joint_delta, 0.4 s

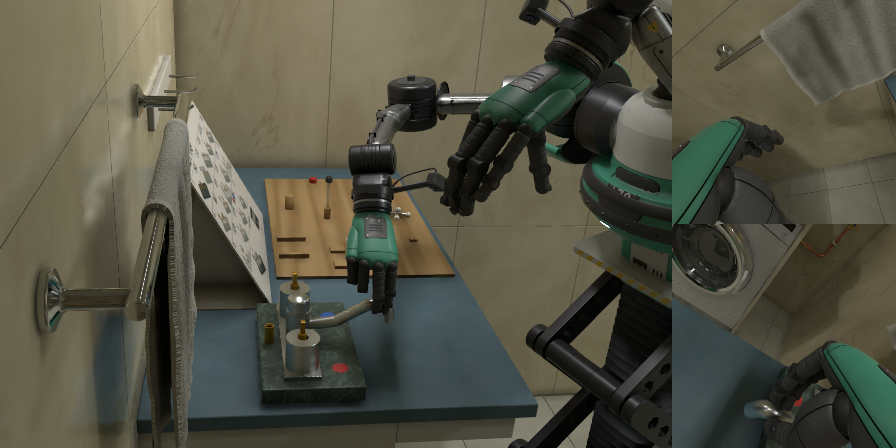R joints 88 52 -85 104 93 -53 -17, 510 -88 104, 0 0 -100, 41 91 0, 12, tips 16 29 124, 23 55 126, 7 55 126, -11 43 56, -22 42 51. L joints 99 40 -45 93 62 -108 37, 561 207 402, 0 0 -100, -100 0 0, 96, tips 15 12 123, 21 -106 124, 4 -106 125, -13 -107 122, -28 -104 102. Torso joints 213. Base. Camera 1053 780 669, -43 -81 -39, -89 45 5

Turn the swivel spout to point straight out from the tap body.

R496507505498519492468488t503535485i496481492m497480488r500499500l501500500 L501499500501500499501500 B500500500
